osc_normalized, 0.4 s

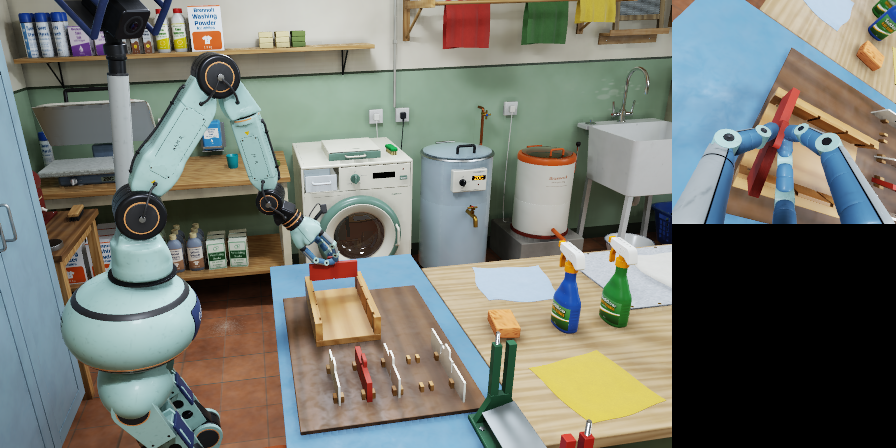R 473 37 138, 63 -9 -77, -12 -99 1, 2, tips 0 -15 146, 6 3 146, -4 4 145. Base. Camera 151 -1335 787, 22 91 -36, 97 -25 -3

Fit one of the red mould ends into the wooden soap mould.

[0.001, 0.000, -0.018, 0.000, 0.000, 0.000, 0.80, 0.000, 0.000, 0.000, 0.000, 0.000, 0.000, 0.000, 0.000, 0.000, 0.000, 0.000, 0.000]
